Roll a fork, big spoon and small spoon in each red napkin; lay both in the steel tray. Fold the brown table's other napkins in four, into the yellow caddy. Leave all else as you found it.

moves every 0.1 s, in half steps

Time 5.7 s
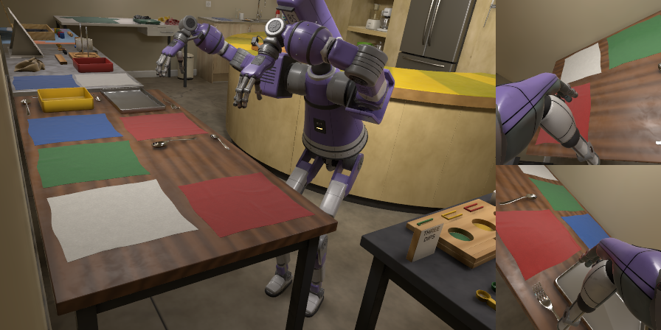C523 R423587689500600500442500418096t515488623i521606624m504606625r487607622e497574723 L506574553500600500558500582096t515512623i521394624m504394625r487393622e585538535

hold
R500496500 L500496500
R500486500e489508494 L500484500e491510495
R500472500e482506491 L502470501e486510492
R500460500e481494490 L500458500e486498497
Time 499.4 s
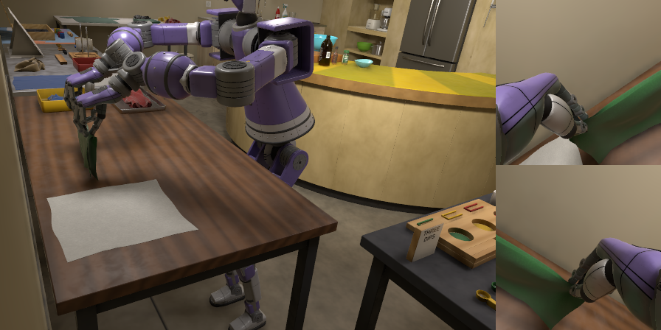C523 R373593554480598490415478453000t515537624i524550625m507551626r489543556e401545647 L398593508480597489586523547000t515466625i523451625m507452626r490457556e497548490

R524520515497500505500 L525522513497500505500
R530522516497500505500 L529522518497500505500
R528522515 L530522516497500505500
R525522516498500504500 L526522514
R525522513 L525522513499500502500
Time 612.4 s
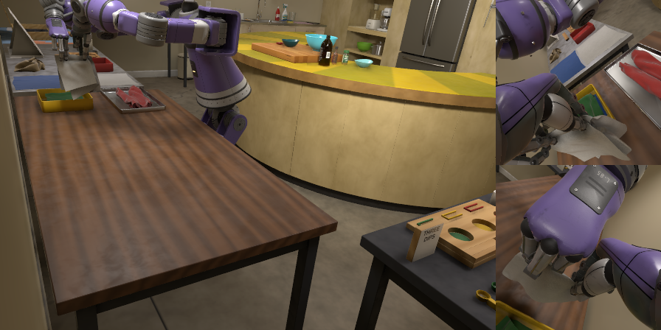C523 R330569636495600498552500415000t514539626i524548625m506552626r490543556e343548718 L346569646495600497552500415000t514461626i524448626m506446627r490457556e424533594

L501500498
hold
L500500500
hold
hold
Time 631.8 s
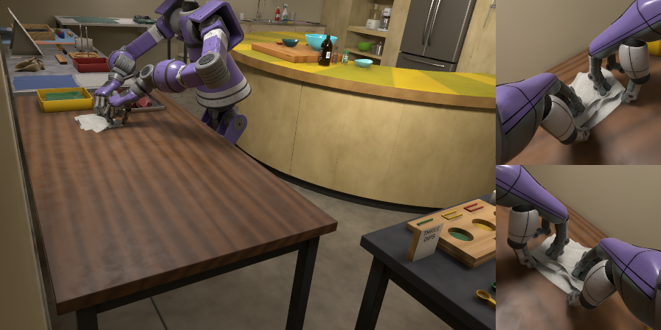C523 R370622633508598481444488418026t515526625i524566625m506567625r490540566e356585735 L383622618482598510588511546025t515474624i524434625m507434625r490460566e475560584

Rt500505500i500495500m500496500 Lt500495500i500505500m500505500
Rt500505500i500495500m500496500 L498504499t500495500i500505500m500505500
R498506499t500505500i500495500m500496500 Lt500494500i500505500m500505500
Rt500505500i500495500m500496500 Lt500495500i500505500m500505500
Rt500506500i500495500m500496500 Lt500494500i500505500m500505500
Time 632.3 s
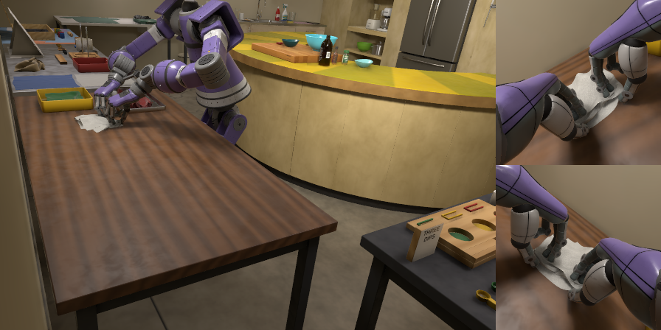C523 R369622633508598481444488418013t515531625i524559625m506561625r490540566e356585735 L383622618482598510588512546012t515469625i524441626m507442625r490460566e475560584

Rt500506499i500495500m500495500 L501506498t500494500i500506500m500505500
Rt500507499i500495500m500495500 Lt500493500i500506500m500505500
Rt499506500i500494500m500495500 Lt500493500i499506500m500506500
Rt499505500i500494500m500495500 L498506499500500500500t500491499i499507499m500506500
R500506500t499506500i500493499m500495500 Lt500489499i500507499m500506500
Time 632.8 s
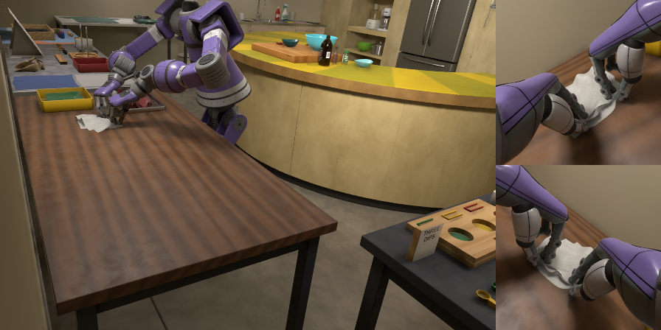C523 R369622633507598480444488418003t516536626i525553626m506555626r490540566e356585735 L383622618482598510588512546002t515465626i524449626m507449626r490460566e475560584

Rt499502499i499493498m500494500 Lt500491498i500503499m499502499
Rm500494499 Lt500486496i498505498m499504498r500500499
Rt500509498m500497499 Lt501480494i497507497m499507496r500500497
Rt500515496i498495498m500496497r500500498 L501506498t501479493i498507497m499508496
R502506501t501520495i497494498m499495497r500500497 Lr500500497
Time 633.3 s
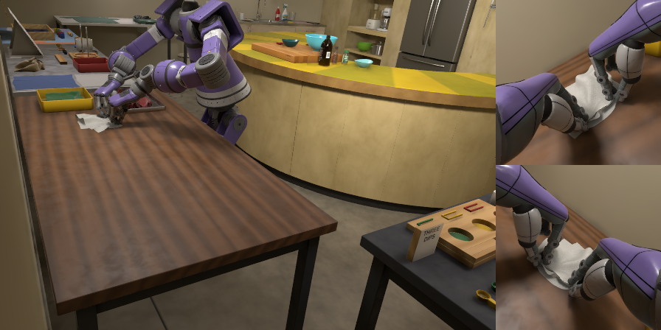C523 R369622633507598480444488418001t516535626i525550626m507553626r490540565e356585735 L383622618482598510588512546000t515464626i524452625m506449626r490460564e475560584

R500506500t501519494i497493497r500500497 Lr500500497
Rm499494497r500500497 Lt501479494r500500497
Rr500500497 Lr500500497
Rr500500497 Lr500500497
Rr500500497
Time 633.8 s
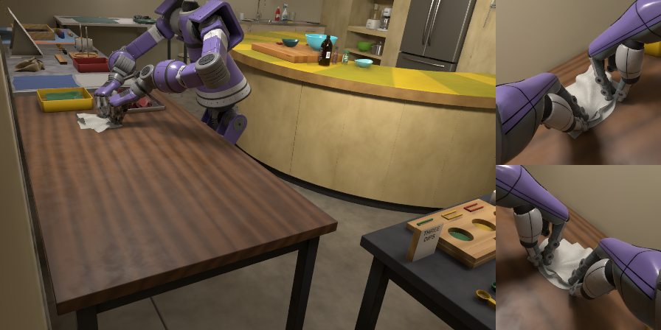C523 R370622633507598480444488418001t515537626i524551626m506553626r490540560e356585735 L383622618481598510588512546000t515464627i524452625m506449626r490460559e475560584

Rr500501497 L499508497r500499498
Rr500501497 Lr500499498
hold
R497508501r500501498 L501506498r500499499
hold
Rr500502499 L501506498500500500500r500499499
Lr500499499
R499506502 L501508498
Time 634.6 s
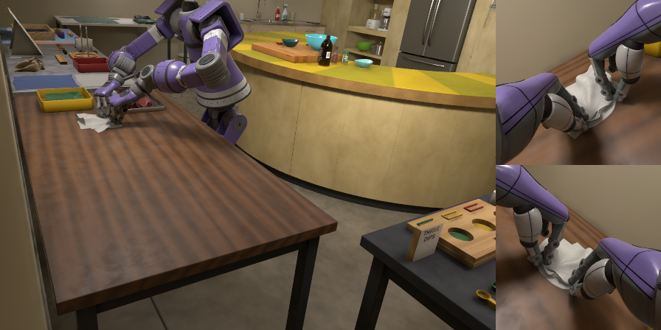C523 R370622633507598480444488418001t515537626i524551626m506553626r490544555e356585735 L383622618481598510588513546000t515464627i524452625m506449626r490457556e475560584

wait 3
R498508499 L501506498
hold
R497506501
hold
hold
R497500501 L499500497
R497494501 L500494496
R496486498 L498484495
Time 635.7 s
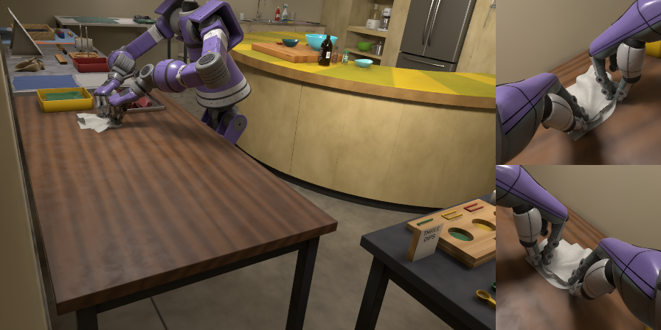C523 R369621633508598481444488418000t515537626i524551626m506553626r490544555e356585735 L382621618482598510588512546000t515464627i524452625m506449626r490457555e475560584

R496478498 L497478496
R496476498t500513496i498493498m500495498 L496476498
R496476500t500510497i498494498m500497498r500499501 L496476498
R496482500r500499502 L499482497
R496488498r500499503 L499488497
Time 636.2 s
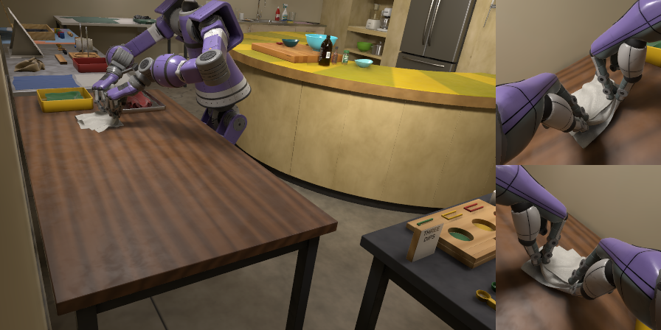C523 R368615633508598481444488418000t515538625i524551626m506553625r490543556e354582734 L382615617481598510588512546000t515464627i524452625m506449626r490457555e475557583

R498494499
Rr500499502
L500500500
R500500500
hold
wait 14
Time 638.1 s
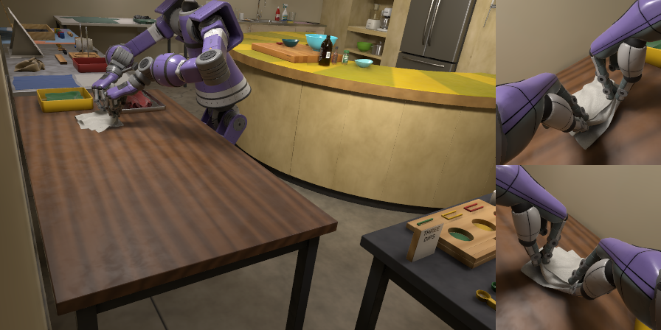C523 R368614632508598481444488418000t515538625i524551626m506553625r490541559e354582733 L382615617482598510588512546000t515464627i524452625m506449626r490457555e475557583

R500496500 L498504499503500504500
R500490500t500511497i498493498m500496499 L496508500505502507500t502476492i497508497m500509496
R501484498t500512496m500495498r500501499 L494510499508502511500t502475491m500510495
R501480498 L493512501509502512500
R502478496 L491514500511502513500
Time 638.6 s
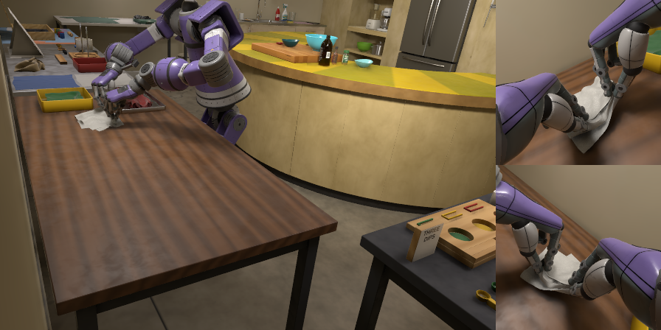C523 R368611632508598481444488418000t515537626i524550626m507553626r490542558e354581732 L380617617474595516588516545000t516464627i525451625m508450626r490457555e478558583

R502480496r500500499 L491514500510502515500
R501486498 L496510500508502511500
R500488500m499496498 L497508501505502507500
hold
Rt501514496i499494498m499496498
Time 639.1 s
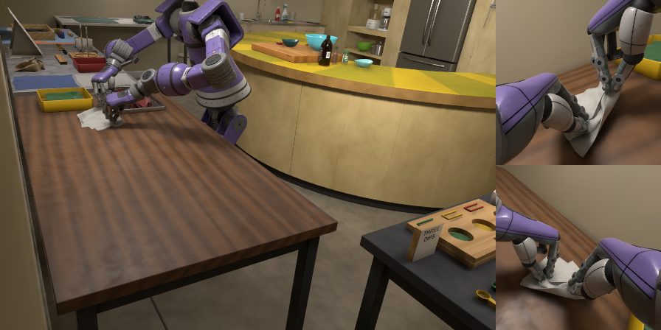C523 R368608632508598481444488418000t515539625i523547625m507553625r490542558e353580731 L378619618467592522587520545000t516464627i525451625m508450626r490457555e480560584

R500500500t501510497
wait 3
Lt501475492
Lt500485495i499500500m498500498r500501502
Lt500505498i501484502m500484500r500501505
Lt500515498i500476500m500477500r500501507
Lt500522499i499474499m499482500r500500507
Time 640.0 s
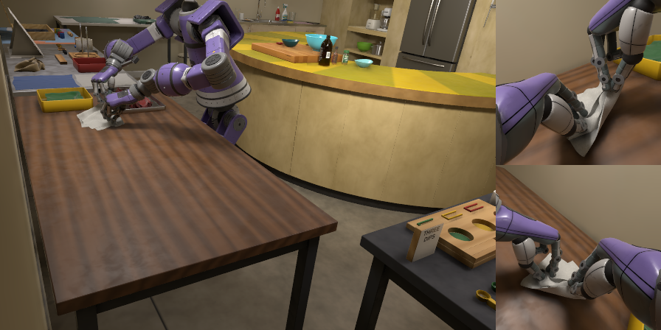C523 R368608632508598481444488418000t515540625i524547625m506553625r490542558e353580731 L378619618467592521587520545015t516467625i525438627m507436625r490458560e480560584

Li499485499m499486500r500501505
Lr500501504
Lm500496500r500501502
hold
hold
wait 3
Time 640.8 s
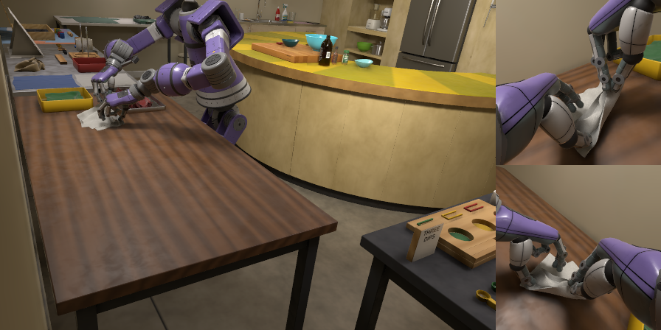C523 R368608632508598481444488418000t515540625i524547625m506553625r490542558e353580731 L378619618467592521587520545046t515484624i524423626m506423625r490460566e480560584

L502498501499500502500
L502494501498500504500
L504486502499496506500
L509480505499492511500
L513478509499490515500
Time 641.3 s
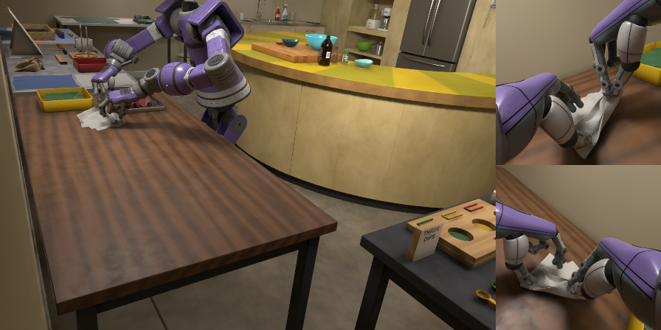C523 R368608632508598481444488418000t515540625i524547625m506553625r490542558e353580731 L379615618461590519584526548046t515484624i524423626m506423625r490460566e482560585

L519476515498490517500
L524482519497490519500
L524492522494488520500
L522508523496490516500e507520508
L516518520499492511500e500522509
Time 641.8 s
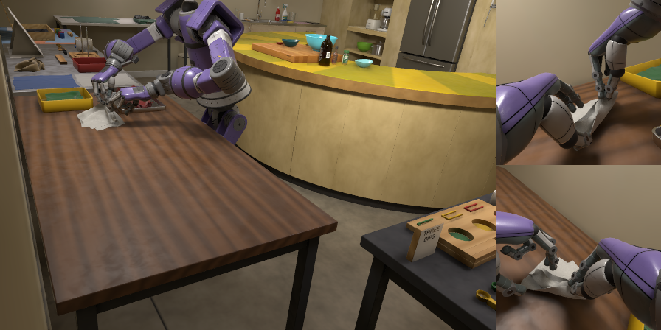C523 R368608632508598481444488418000t515540625i524547625m506553625r490542558e353580731 L385613623446583511573541554046t515484624i524423626m506423625r490460566e487563587

L508522511499496506500
L503520506
L501512503
hold
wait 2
L502502501t500494500i500507500m500506500
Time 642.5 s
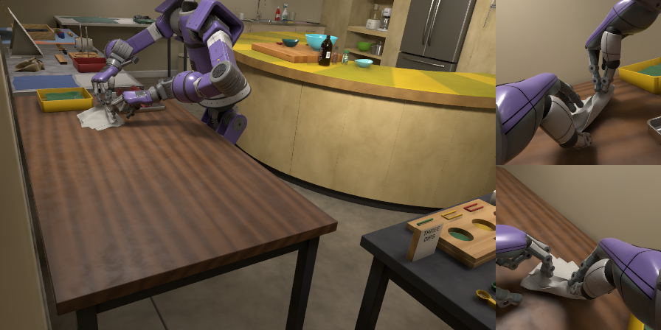C523 R368608632508598481444488418000t515540625i524547625m506553625r490542558e353580731 L385616625444582511572542555046t515484624i524423626m506423625r490460566e487566588

L502506501m500510500
L500508500498498499500t500495500i500507500m500505500
L497508501496498498500t500496500i500505500m500505500
L497512501497498496500t500496500
L497514501497498496500t500496500
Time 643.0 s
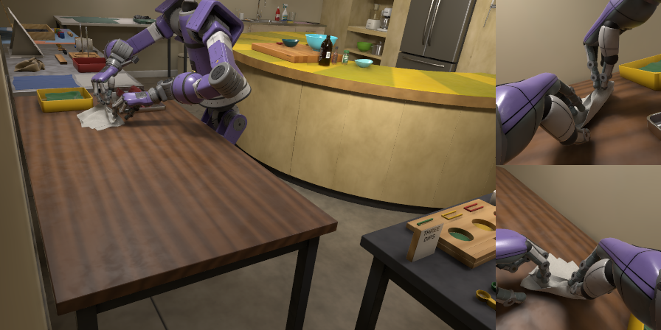C523 R368608632508598481444488418000t515540625i524547625m506553625r490542558e353580731 L385619625445583509572542555029t515476624i524433626m506432626r490460566e486568589

L496514500496498498500i499502499m500502499
L494510499496498498500i500500499m500501500
L488506496497498496500
L484504491499498493500i500499500
L484504487500498491500t499500500
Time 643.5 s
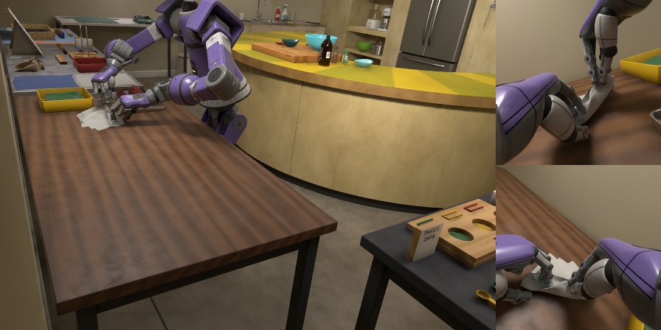C523 R368608632508598481444488418000t515540625i524547625m506553625r490542558e353580731 L383621624448585506573541556024t516473624i524433625m506434625r490460566e483570589

L484502487501498489500
L488502489504498488500
L491502491504498488500t498502501
hold
hold
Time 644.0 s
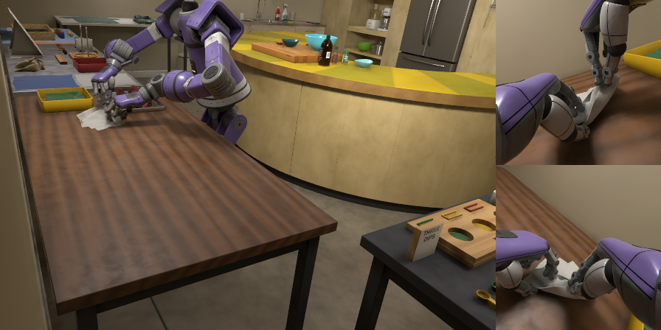C523 R368608632508598481444488418000t515540625i524547625m506553625r490542558e353580731 L381621621456589507575532558024t516473625i524433625m506434625r490460566e480569588

Lt497501500
Lt497502500
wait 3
L498504499501500494500t499495500i500504500m500505500
L495506497504500488500
L494506494505498487500t499495500i500504500m500506500
L495506497502498488500t500496500i500504500m500506500
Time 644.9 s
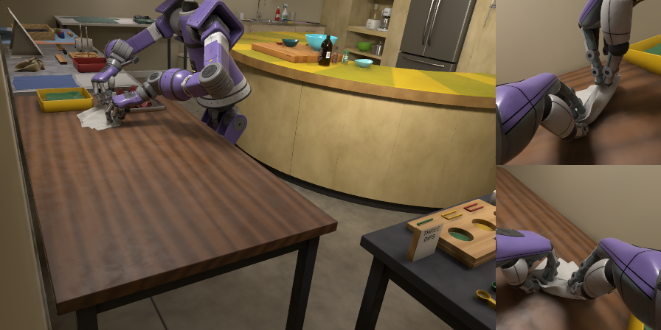C523 R368608632508598481444488418000t515540625i524547625m506553625r490542558e353580731 L380622621462592509577526559015t516468625i524437625m506438626r490460566e477569587

L496504498501500489500t499496500m500506500
L496504498502500492500t499495500i500504500m500507499
L496504498501498494500t499495500i500504500m500507499
Lt500494499i500504500m500502499
L500506500t500494499i500504500
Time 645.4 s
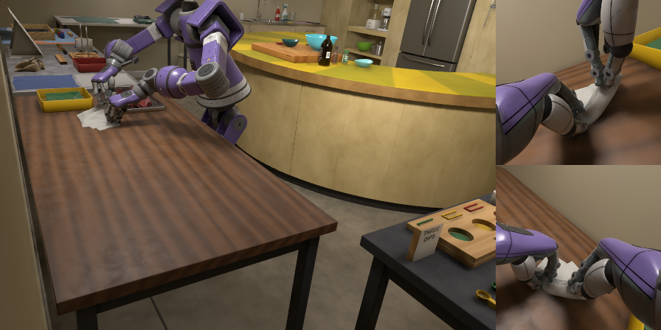C523 R368608632508598481444488418000t515540625i524547625m506553625r490542558e353580731 L379622620468594509578520560006t515464625i524443625m507443626r490460566e475568587

Lt500493499i500505500
Lt500496500i500506500
L500504500t500499499i500507499
Li499508498
Lt500494498i499504498m499502499
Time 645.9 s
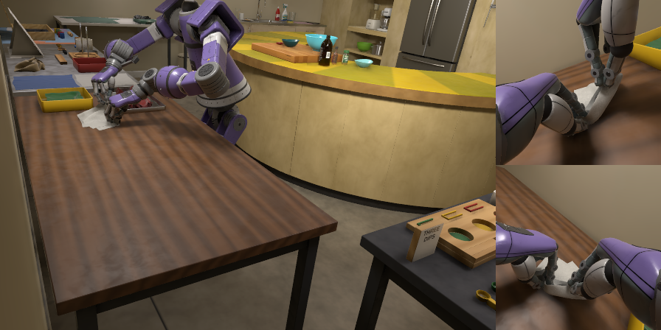C523 R368608632508598481444488418000t515540625i524547625m506553625r490542558e353580731 L379622620468594510578520560004t516463625i525447626m507442626r490460566e475568587

Lt500488497i498504498m499504498r500500499
Lt501484496i498505498m499505498r500500497
Lt501484495i498507498m500505498
Lr500500497
Lr500500497
